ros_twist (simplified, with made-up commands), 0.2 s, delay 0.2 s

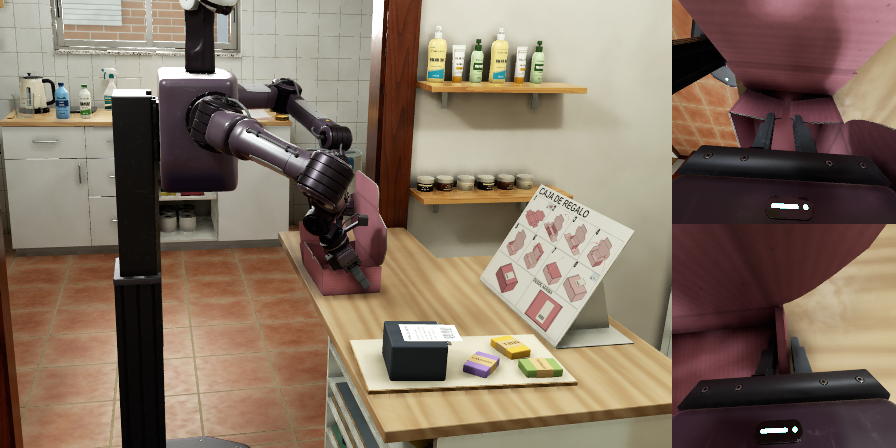R 440 -148 906, 57 2 -82, 1 -100 -2, 19. L 405 66 946, -8 -23 -97, 100 -3 -7, 25. Base. Camera -74 -1846 1583, 24 93 -29, 97 -24 4

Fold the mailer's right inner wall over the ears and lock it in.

right_twist: {linear: {x: 0.002, y: 0.001, z: -0.011}, angular: {x: -0.01, y: 0.07, z: 0.01}}
right_gripper: {position: 0.014}
left_twist: {linear: {x: 0.000, y: 0.000, z: 0.000}, angular: {x: 0.00, y: 0.00, z: 0.00}}
left_gripper: {position: 0.026}
cmd_vel: {linear: {x: 0.000, y: 0.000}, angular: {z: 0.00}}
